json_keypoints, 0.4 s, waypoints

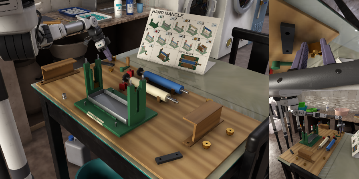R 843 359 32, 34 -28 -90, 67 74 2, 27. Base. Camera -7 -757 609, 59 64 -49, 73 -68 0
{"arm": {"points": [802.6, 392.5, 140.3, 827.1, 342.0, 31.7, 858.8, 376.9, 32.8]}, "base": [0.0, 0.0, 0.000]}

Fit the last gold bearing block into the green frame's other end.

{"arm": {"points": [773.2, 328.1, 188.7, 802.0, 296.2, 76.2, 818.9, 306.4, 79.5]}}
